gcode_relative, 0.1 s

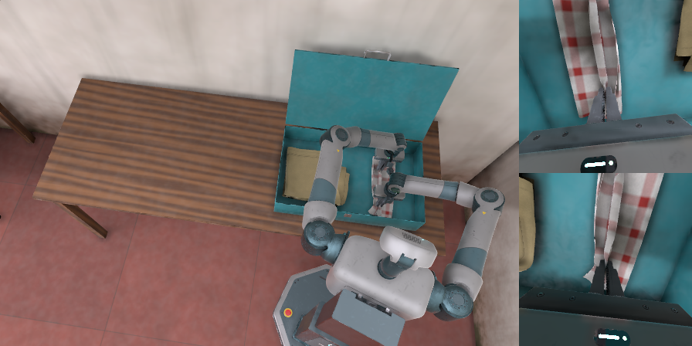R 501 36 826, 0 1 -100, 33 -95 -1, 5. L 687 99 825, 0 1 -100, -33 94 0, 5. Base. Camera -368 256 2601, 38 19 -91, 46 -89 1

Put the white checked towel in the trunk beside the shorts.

T1 G91 G1 X-0.2 Y0.5 Z2.9 A0.9 B0.4 C0.0 S0.0
T2 G91 G1 X-0.2 Y0.5 Z2.8 A0.9 B0.4 C0.0 S0.0
